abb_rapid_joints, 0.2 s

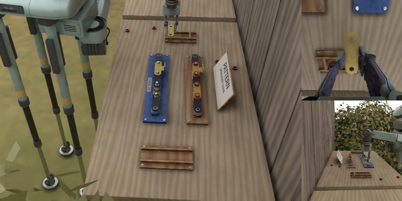R joints -104 107 75 111 69 98 70, 533 308 104, 0 1 -100, -99 -15 0, 31. Torso joints 618. Base. Camera 777 -1319 1125, -16 71 -68, 98 21 -1
MoveAbsJ [-103.8,106.9,74.7,110.9,69.1,97.7,70.5], vmax, fine, tool0;
g_MoveTo 31.2;
Set_torso [617.6];
Set_base [0.0,0.0,0.0];

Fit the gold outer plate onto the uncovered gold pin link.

MoveAbsJ [-102.0,108.1,72.6,117.7,65.7,96.1,61.4], vmax, fine, tool0;
g_MoveTo 19.3;
Set_base [0.0,-0.1,0.0];
